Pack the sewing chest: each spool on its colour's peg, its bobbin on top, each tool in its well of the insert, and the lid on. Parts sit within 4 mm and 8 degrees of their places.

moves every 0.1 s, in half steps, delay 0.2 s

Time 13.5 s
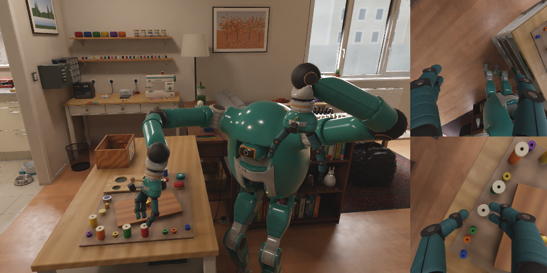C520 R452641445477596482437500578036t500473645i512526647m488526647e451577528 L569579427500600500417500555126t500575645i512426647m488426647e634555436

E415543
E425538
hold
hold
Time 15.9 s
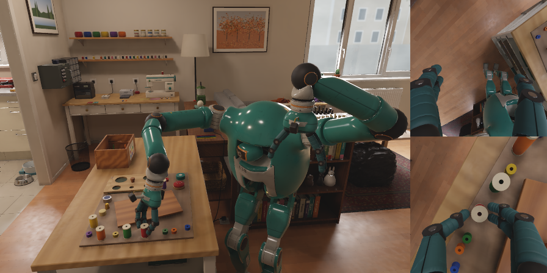C520 R451652447477596482437500577030t500476645i512523647m488523647e450582529 L570579427500600500417500555126t500575645i512426647m488426647e635554436

Rt500505500i500495500m500495500 L512500496e512492507
Rt500501500i500499500m500499500 L512498496e514494508
Rt500504499i500497499m500497499 L514500497e514494508
Rt500509497i500493498m500494498 L517500496
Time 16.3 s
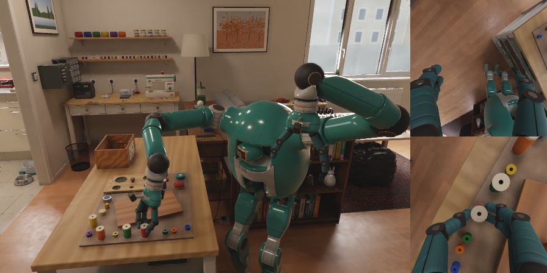C520 R451651447477596482437500577022t500480646i512519647m488519647e450582529 L572579426500600500417500555126t500575645i512426647m488426647e637552438

Rt500512496i500491497m500492497 L517500494
Rt500511496 L518500492
R500498500t500511496i500490497m500491498 L520500493
R498482504m500492498 L519500495
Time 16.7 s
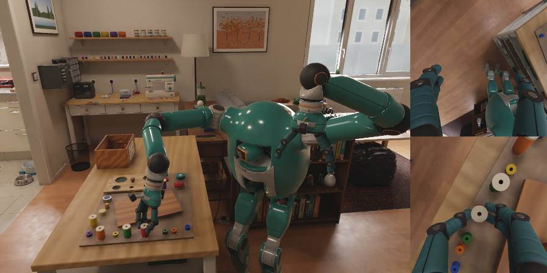C520 R451652447477596482437500577020t500481646i512519647m488518647e450582529 L575579426500600500417500555126t500575645i512426647m488426647e641552439

R493464512 L519500495
R477462540t500508497i500492498m500495498 L519500495
R459470574 L517500494
R445476598 L515500495
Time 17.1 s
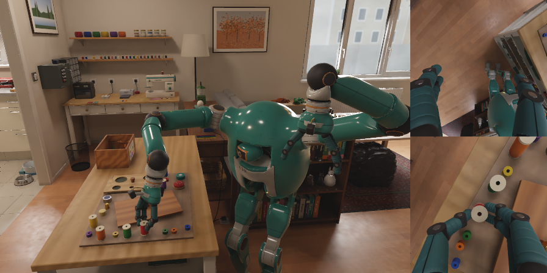C520 R450648448477596482437500577019t500481646i512519647m488517647e449580531 L579579424500600500417500555126t500575645i512426647m488426647e644553440

R438480611m500494498 L514498497
R435480616 L514500497
R435480616e480476624 L512500496
R435482616e490476619 L510500497
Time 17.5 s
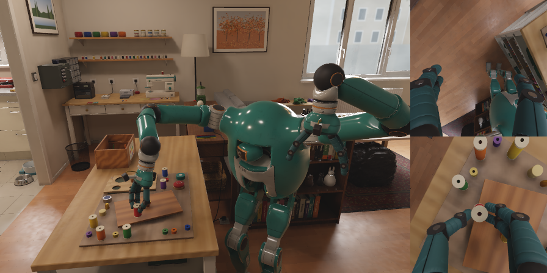C520 R439642467477596481437500577020t500481646i512519647m488517647e441575551 L583579423500600500417500555126t500575645i512426647m488426647e647554441

R434480614e501480619 L508500497
R433480615e510482614 L505500498
R436482614500500500500e519480607 L503500499
R436478614
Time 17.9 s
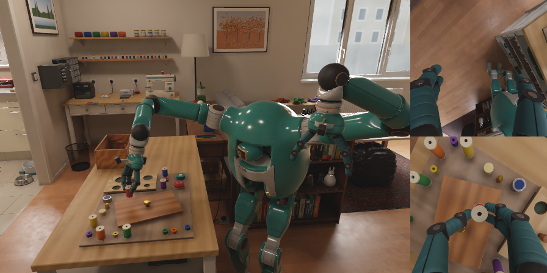C520 R425637492477596481437500577020t500481646i512519647m488517647e438571577 L585579423500600500417500555126t500575645i512426647m488426647e648554442

R436480614
R435480616
R435482616
R436480614
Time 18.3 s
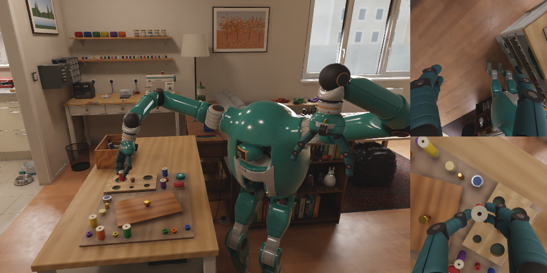C520 R411633518477596481437500577020t500481646i512519647m488517647e444567600 L586579422500600500417500555126t500575645i512426647m488426647e649554442

R434480614
R433480615
R435480616e527500539
R435480616
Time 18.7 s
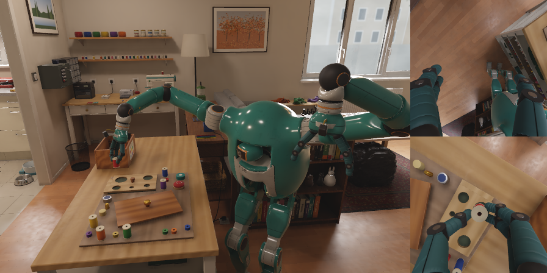C520 R398629543478596481437500577020t500481646i512519647m488517647e452564615 L586579422500600500417500555126t500575645i512426647m488426647e649554442

R436480614
R435482616501500503500
R436482614
R442484606
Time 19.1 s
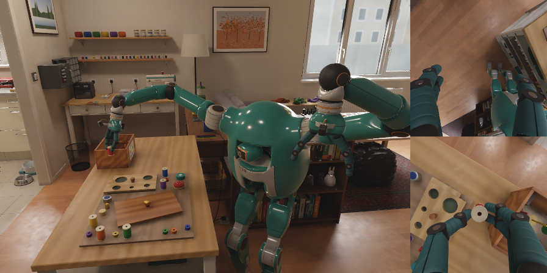C520 R384624568478596481437501577020t500481646i512519647m488517647e457563622 L586579422500600500417500555126t500575645i512426647m488426647e649554442

R449490594
R461502568
R473514545
R487512521
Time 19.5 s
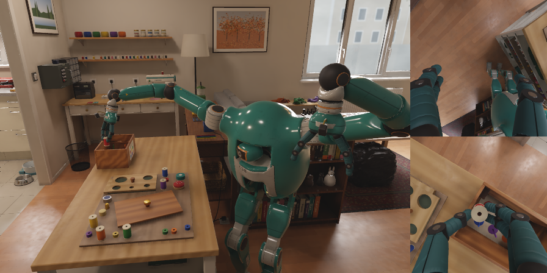C520 R371621591478596481436501577020t500481646i512519647m488517647e456564621 L586579422500600500417500555126t500575645i512426647m488426647e649554442

R495504507
hold
hold
hold
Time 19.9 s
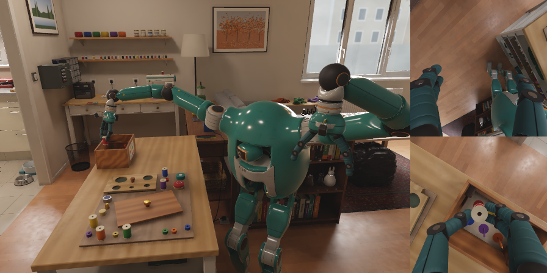C520 R368623597478596481436501577020t500481646i512519647m488517647e455565619 L586579422500600500417500555126t500575645i512426647m488426647e648554442

hold
R503514497503498499500
R505530493503496499500
R503538493503496499500
R500540496503496499500
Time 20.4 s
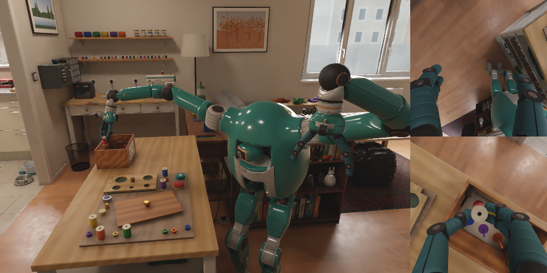C520 R368624597478596482436500577020t500481646i512519647m488517647e454565619 L586579422500600500417500555126t500575645i512426647m488426647e648554442

R501538498
R500532500
R500524500
R500520500
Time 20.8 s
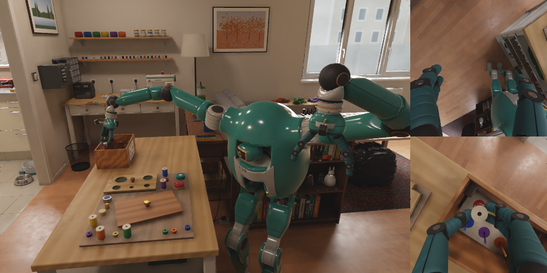C520 R368632596479596483434499575020t500481646i512519647m488517647e453565618 L586579422500600500417500555126t500575645i512426647m488426647e648554442

R500518500
R500516500
hold
R500502500
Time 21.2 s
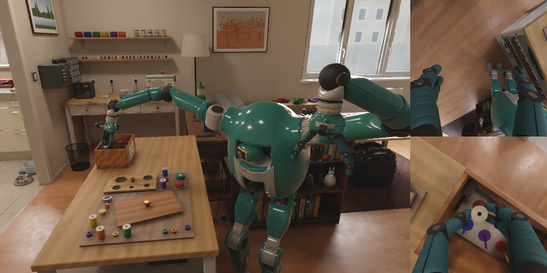C520 R368637596479596483434499575020t500481646i512519647m488517647e453566617 L586579422500600500417500555126t500575645i512426647m488426647e648554442

hold
hold
R500516500
R500532500
R500542500
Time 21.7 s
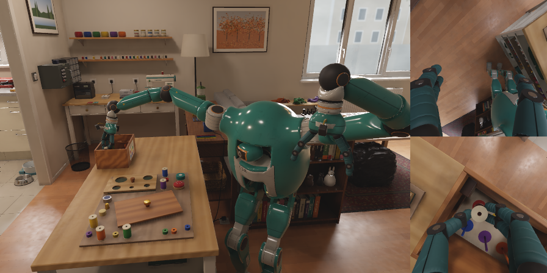C520 R368638596479596483434499575020t500481646i512519647m488517647e453566617 L586579422500600500417500555126t500575645i512426647m488426647e648554442

R498542499
R498538499
R500530500
R500518500
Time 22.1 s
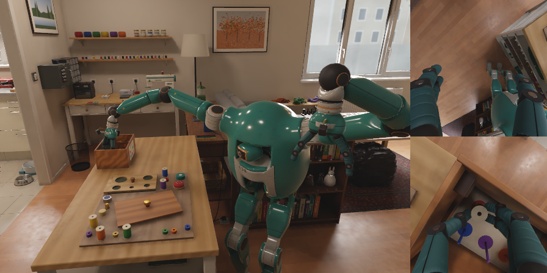C520 R368646596479596483434500575020t500481646i512519647m488517647e451567615 L586579422500600500417500555126t500575645i512426647m488426647e648554442

hold
hold
hold
Rt500504499i500496499m500497500
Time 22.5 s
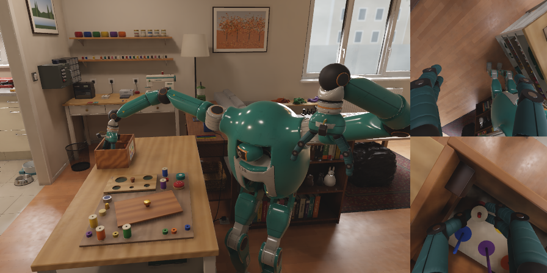C520 R368651596479596482434500575020t500481646i512518647m488517647e450568614 L586579422500600500417500555126t500575645i512426647m488426647e648554442

Rt500499500i500499500m500499500
Rt500499500i500502500m500501500
R500496500t500498500i500503500m500503500
R500476500t500497500i500504500m500504500
R500452500t500493500i500507500m500508500
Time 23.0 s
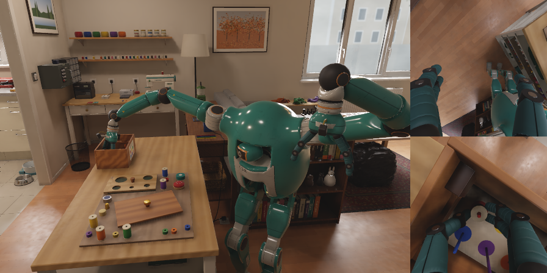C520 R368650596479596482434500575023t500479646i512520647m488518647e450568614 L586579422500600500417500555126t500575645i512426647m488426647e648554442

R500428500
R502410496t500497499i500504499
R507406473501504498500i500501499
R513414443502508496500
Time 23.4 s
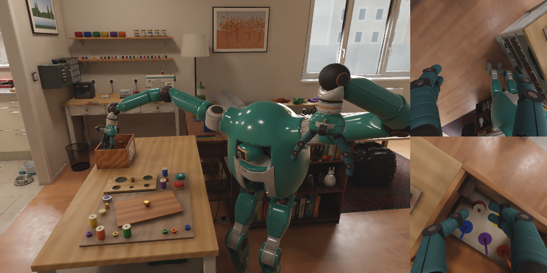C520 R368641596479596483434499575035t500473646i512526647m488525647e452566616 L586579422500600500417500555126t500575645i512426647m488426647e648554442

R518452408503516493500
R523492386506522490500
R523516375507526488500
R523522375505528487500 L500500500
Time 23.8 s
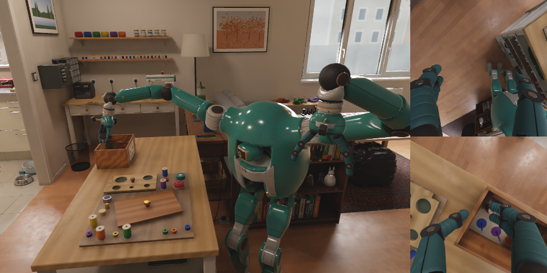C520 R371624581481597487441500581037t500473645i512526646m488527647e453564616 L586579422500600500417500555126t500575645i512426647m488426647e648554442

R525522376505530487500
R525522376505530487500
R523522375505530489500e466516408
R523522375503528488500e471516402
